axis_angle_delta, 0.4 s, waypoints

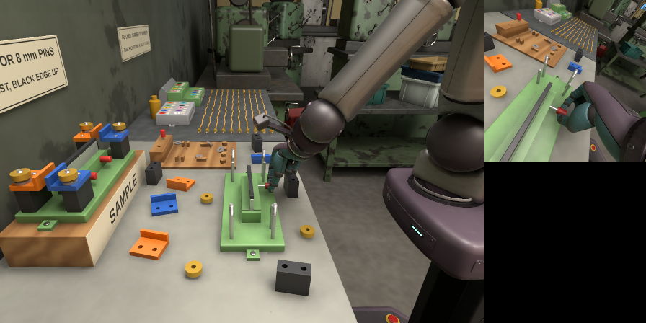R 414 -90 43, 26 0 -97, -1 -100 0, 3, tips 16 34 124, 17 59 126, 6 45 63, -10 43 56, -22 42 51. Base. Camera 502 531 408, -3 -90 -44, -100 2 1

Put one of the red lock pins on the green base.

position: 2.1 0.0 0.0; rotation: -0.11 -0.66 0.75 0.1; gripper: 0.0; thumb: 0.2 1.2 -0.4; index: 0.1 -1.1 -0.4; middle: 0.0 0.0 0.0; ring: 0.0 0.0 0.0; little: 0.0 0.0 0.0
base: 0.0 0.0 0.0
